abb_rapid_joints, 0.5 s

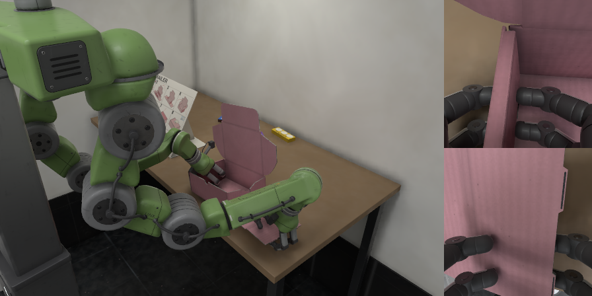R joints 28 -21 64 60 150 140 -156, 436 -279 822, 6 40 -91, -15 -90 -41, 42, tips 18 -29 130, 18 28 130, -18 29 130, -18 -28 130. L joints -15 -18 38 81 161 74 -100, 562 59 795, 58 -18 -79, -12 -98 14, 5, tips 18 4 128, 18 -16 130, -18 -16 130, -18 4 128. Torso joints 692. Base. Camera -217 -720 1541, 63 61 -49, 70 -72 0
T_ROB_R: MoveAbsJ [28.1,-21.3,63.8,60.1,149.7,140.4,-156.3], vmax, fine, tool0;
T_ROB_R: g_MoveTo 41.5;
T_ROB_R: Set_thumb [18.1,-29.2,130.3];
T_ROB_R: Set_index [18.4,28.3,130.4];
T_ROB_R: Set_middle [-18.4,28.6,130.4];
T_ROB_R: Set_ring [-18.4,-27.6,130.0];
T_ROB_L: MoveAbsJ [-15.4,-17.8,37.8,80.8,160.5,74.4,-100.0], vmax, fine, tool0;
T_ROB_L: g_MoveTo 4.6;
T_ROB_L: Set_thumb [18.4,4.5,127.9];
T_ROB_L: Set_index [18.4,-16.1,129.7];
T_ROB_L: Set_middle [-18.4,-16.3,130.3];
T_ROB_L: Set_ring [-18.4,4.4,128.3];
Set_torso [691.9];
Set_base [0.0,0.0,0.0];

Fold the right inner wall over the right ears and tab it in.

T_ROB_R: MoveAbsJ [26.0,-22.9,64.7,62.0,148.7,140.6,-154.4], vmax, fine, tool0;
T_ROB_R: g_MoveTo 44.6;
T_ROB_R: Set_thumb [17.8,-31.0,130.6];
T_ROB_R: Set_index [18.4,30.3,130.5];
T_ROB_R: Set_middle [-18.4,30.9,131.2];
T_ROB_R: Set_ring [-18.4,-30.2,131.2];
T_ROB_L: MoveAbsJ [-15.2,-17.7,37.7,80.6,161.2,74.5,-100.1], vmax, fine, tool0;
T_ROB_L: g_MoveTo 0.0;
T_ROB_L: Set_thumb [18.4,-5.5,120.8];
T_ROB_L: Set_index [18.4,4.0,116.9];
T_ROB_L: Set_middle [-18.4,6.8,114.3];
T_ROB_L: Set_ring [-18.4,-12.6,114.2];
Set_base [0.0,-0.1,0.0];
